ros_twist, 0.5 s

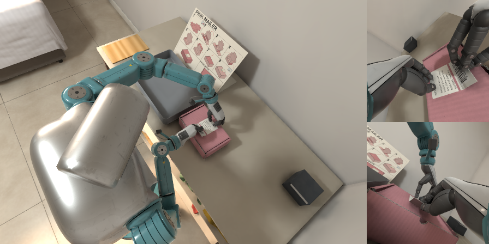R 465 4 901, 75 0 -67, 66 -15 74, 0, tips 16 38 124, 21 49 125, 4 52 125. L 558 -2 896, 1 1 -100, -22 98 0, 12, tips 15 -33 124, 21 -60 126, 4 -60 125. Base. Camera 112 -237 1767, 33 32 -89, 81 -58 9

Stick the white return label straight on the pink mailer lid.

right_twist: {linear: {x: 0.000, y: 0.000, z: 0.000}, angular: {x: 0.00, y: 0.00, z: 0.00}}
right_gripper: {position: 0.000}
right_thumb: {thumb_x: 0.000, thumb_y: 0.000, thumb_z: 0.000}
right_index: {index_x: 0.000, index_y: 0.000, index_z: 0.000}
right_middle: {middle_x: 0.000, middle_y: 0.000, middle_z: 0.000}
left_twist: {linear: {x: -0.050, y: 0.001, z: -0.011}, angular: {x: 0.00, y: 0.00, z: 0.00}}
left_gripper: {position: 0.012}
left_thumb: {thumb_x: 0.000, thumb_y: 0.000, thumb_z: 0.000}
left_index: {index_x: 0.000, index_y: 0.000, index_z: 0.000}
left_middle: {middle_x: 0.000, middle_y: 0.000, middle_z: 0.000}
cmd_vel: {linear: {x: 0.000, y: 0.000}, angular: {z: 0.000}}
